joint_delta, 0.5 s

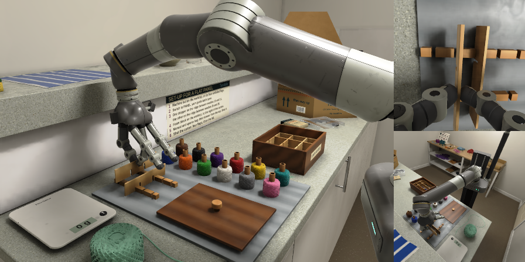R joints -8 64 -47 55 12 97 136, 741 -144 84, -10 3 -99, -96 27 10, 0, tips 0 -14 176, 30 122 159, 0 9 178, -30 122 159. Torso joints 804. Base. Camera 285 567 442, 33 -89 -31, -94 -35 -1

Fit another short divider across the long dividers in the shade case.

R504453488498451560469500t500509496i500484511m500486494r500485511 B500500500
